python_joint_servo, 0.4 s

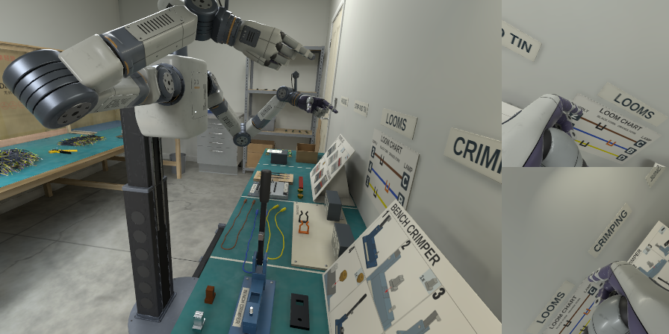R joints 9 87 31 140 -108 64 -41, 459 -267 1406, 64 74 -22, 70 -67 -24, 72, tips 15 -12 123, 15 106 124, 6 43 75, -10 40 66, -21 39 60. L joints 25 33 -1 118 57 -63 70, 587 186 1230, 29 -89 -35, -95 -31 0, 72, tips 15 12 123, 15 -105 124, 6 -44 74, -10 -40 66, -21 -39 60. Torso joints 813. Base. Camera 476 -953 1333, -15 94 -31, 99 17 4
right.servo_j([0.154, 1.514, 0.538, 2.439, -1.891, 1.110, -0.724])
right.gripper.move(0.072)
right.move_thumb(0.015, -0.012, 0.123)
right.move_index(0.015, 0.106, 0.124)
right.move_middle(0.006, 0.043, 0.075)
right.move_ring(-0.010, 0.040, 0.066)
right.move_little(-0.021, 0.039, 0.060)
left.servo_j([0.440, 0.572, -0.024, 2.054, 0.996, -1.098, 1.215])
left.gripper.move(0.072)
left.move_thumb(0.015, 0.012, 0.123)
left.move_index(0.015, -0.105, 0.124)
left.move_middle(0.006, -0.044, 0.074)
left.move_ring(-0.010, -0.040, 0.066)
left.move_little(-0.021, -0.039, 0.060)
torso.move(0.813)
base.move(0.000, 0.000, 0.000)

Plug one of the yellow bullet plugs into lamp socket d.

right.servo_j([0.211, 1.314, 0.311, 2.388, -1.691, 0.785, -0.461])
right.move_middle(0.006, 0.044, 0.075)
right.move_ring(-0.010, 0.040, 0.067)
right.move_little(-0.022, 0.039, 0.060)
left.servo_j([0.438, 0.572, -0.023, 2.053, 0.996, -1.096, 1.213])
left.move_index(0.015, -0.106, 0.124)
left.move_ring(-0.010, -0.041, 0.066)
